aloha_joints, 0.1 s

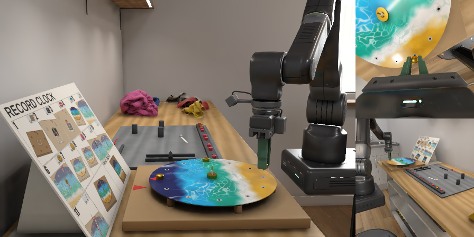R joints -57 35 86 0 59 87, 382 374 85, 0 0 -100, -50 -87 0, 17. Torso joints 413. Base. Camera 607 1142 344, -2 -98 -19, -100 3 0
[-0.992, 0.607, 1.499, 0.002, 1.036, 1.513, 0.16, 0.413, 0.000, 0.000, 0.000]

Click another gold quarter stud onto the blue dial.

[-0.992, 0.629, 1.514, 0.002, 0.997, 1.513, 0.07, 0.413, 0.000, 0.000, 0.000]
